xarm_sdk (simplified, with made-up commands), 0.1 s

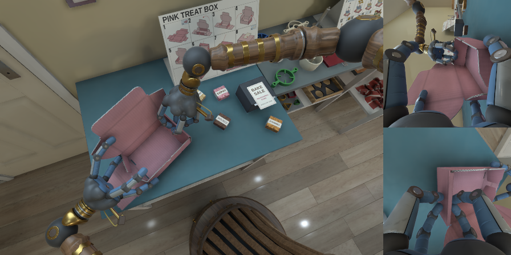R 630 -115 73, -3 41 -91, 66 69 29, 25, tips 0 -25 173, 20 5 171, 4 20 171, -22 -6 172. L 616 84 119, 5 -100 4, -71 -7 -70, 195, tips 0 117 175, 100 0 180, 0 -100 179, -114 -3 176. Base. Camera 388 53 763, 26 -28 -93, -71 -71 2
right.set_servo_cartesian([629.5, -114.8, 73.0, 162.6, -16.8, 141.4])
right.set_gripper_position(107)
right.move_thumb(0.0, -24.5, 173.1)
right.move_index(20.1, 4.8, 171.1)
right.move_middle(4.3, 19.6, 170.9)
right.move_ring(-22.4, -6.4, 172.2)
left.set_servo_cartesian([616.0, 84.3, 118.9, -86.7, -45.7, -179.3])
left.set_gripper_position(850)
left.move_thumb(0.0, 116.9, 175.3)
left.move_index(99.7, -0.1, 179.7)
left.move_middle(-0.1, -100.1, 179.4)
left.move_ring(-114.4, -3.1, 176.2)
base.move(0.0, 0.0, 0.0)

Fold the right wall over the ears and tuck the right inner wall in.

right.set_servo_cartesian([629.0, -117.0, 75.0, 155.0, -23.3, 143.7])
right.set_gripper_position(49)
right.move_thumb(0.0, -23.1, 172.7)
right.move_index(17.1, 2.0, 168.9)
right.move_middle(1.9, 15.6, 168.4)
right.move_ring(-21.0, -2.2, 171.3)
left.set_servo_cartesian([616.7, 82.9, 118.3, -85.9, -45.2, -179.2])
left.set_gripper_position(842)
left.move_thumb(0.0, 113.1, 177.1)
left.move_index(99.7, 0.0, 179.8)
left.move_middle(-0.1, -99.7, 179.4)
left.move_ring(-112.4, 0.1, 177.1)
